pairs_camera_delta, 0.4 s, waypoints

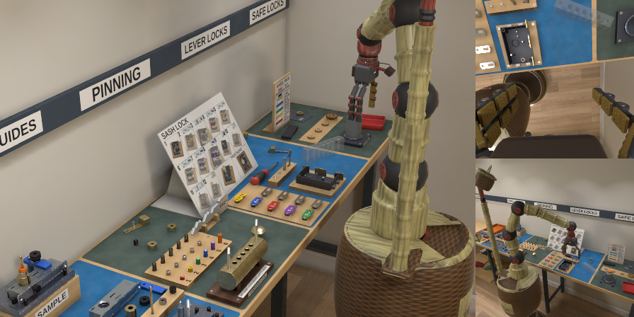R 422 -151 2394, 0 90 44, 53 -37 76, 128. Base. Camera 1137, 0 -90 -43

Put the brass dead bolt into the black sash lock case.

position x=-131 y=+56 z=-51 rotation rx=+0.2 ry=+2.7 rz=+2.6 grip=-25 | base forward=+0 left=+0 turn_left=+0.0
